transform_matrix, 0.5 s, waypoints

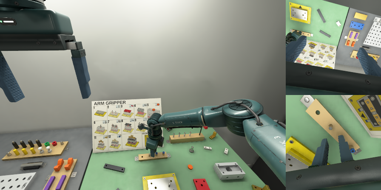R 517 -111 57, 0 0 -100, 87 -50 0, 23. L 325 137 511, 0 0 -100, 0 100 0, 110. Base. Head -6 26. Camera 120 -10 598, 89 -10 -44, -11 -99 0
right matrix: 0.499 0.867 0.002 0.517 0.867 -0.499 -0.003 -0.111 -0.002 0.004 -1.000 0.057; gripper: 0.023
left matrix: -1.000 0.000 0.000 0.325 0.000 1.000 -0.001 0.137 0.000 -0.001 -1.000 0.511; gripper: 0.110
base: 0.000 0.000 0.000
head: -0.108 0.460

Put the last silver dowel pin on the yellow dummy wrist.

right matrix: 0.492 0.871 0.002 0.528 0.871 -0.491 -0.004 -0.090 -0.003 0.004 -1.000 0.031
left matrix: -1.000 0.000 0.000 0.325 0.000 1.000 -0.002 0.137 0.000 -0.002 -1.000 0.511
base: -0.001 0.000 0.000
